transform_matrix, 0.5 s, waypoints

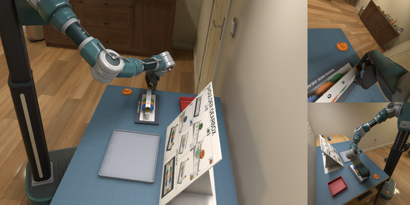R 504 -148 63, -1 -1 -100, -7 100 -1, 8, tips 16 30 106, 18 63 107, 7 44 66, -10 40 59, -21 40 53. Base. Camera 85 -1275 801, 30 77 -57, 94 -32 7
matrix: -0.998 -0.070 -0.006 0.504 -0.070 0.998 -0.007 -0.148 0.007 -0.006 -1.000 0.063; gripper: 0.008; thumb: 0.016 0.030 0.106; index: 0.018 0.063 0.107; middle: 0.007 0.044 0.066; ring: -0.010 0.040 0.059; little: -0.021 0.040 0.053
base: 0.000 0.000 0.000

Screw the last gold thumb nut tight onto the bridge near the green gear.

matrix: -0.665 0.747 0.002 0.502 0.747 0.665 -0.001 -0.150 -0.002 0.001 -1.000 0.062; gripper: 0.000; thumb: 0.019 0.037 0.103; index: 0.019 0.054 0.104; middle: 0.007 0.044 0.063; ring: -0.010 0.042 0.056; little: -0.021 0.041 0.051
